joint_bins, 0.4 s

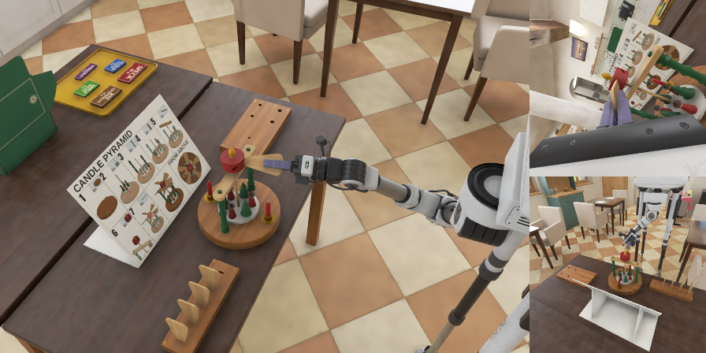R joints 86 41 -84 137 -159 44 81, 769 -28 243, 97 24 -3, 11 -57 -82, 3. Torso joints 603. Base. Camera 418 778 1146, 28 -62 -73, -91 -41 0

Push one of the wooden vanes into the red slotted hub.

124 125 132 126 129 129 124 1 128 128 128 128
